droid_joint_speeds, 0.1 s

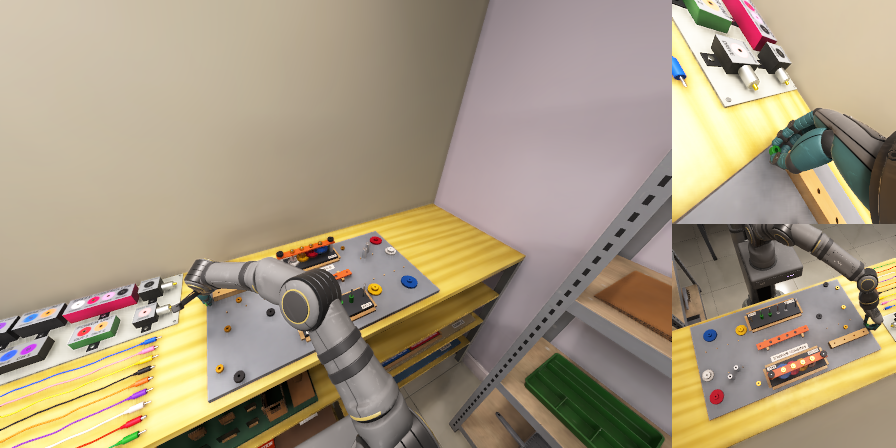R joints -9 50 36 68 -52 39 39, 599 296 34, 0 0 -100, 95 32 -1, 5, tips 11 31 104, 21 50 106, 5 46 105. Torso joints 507. Base. Camera 21 122 624, 76 -35 -55, -42 -91 0

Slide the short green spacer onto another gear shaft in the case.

[0.27, -0.42, 0.06, 0.48, 0.12, -0.11, 0.08, 1.00, 0.000, 0.000, 0.000, 0.000, 0.000, 0.000, 0.000, 0.000, 0.000, 0.000, 0.000, 0.000, 0.00]
